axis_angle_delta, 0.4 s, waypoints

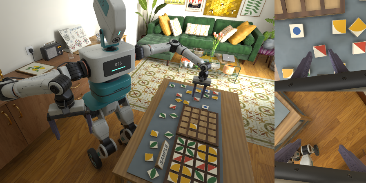R 350 -390 241, 0 0 -100, -42 -91 0, 128. L 425 568 51, 0 0 -100, -86 -51 0, 55. Base. Camera 905 -510 818, -62 55 -57, 65 76 2

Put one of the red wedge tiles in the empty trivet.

right position: 0.0 0.0 0.0
left position: 0.1 0.0 -1.8; rotation: 0.78 0.45 0.44 0.2
base: 0.0 0.0 0.0
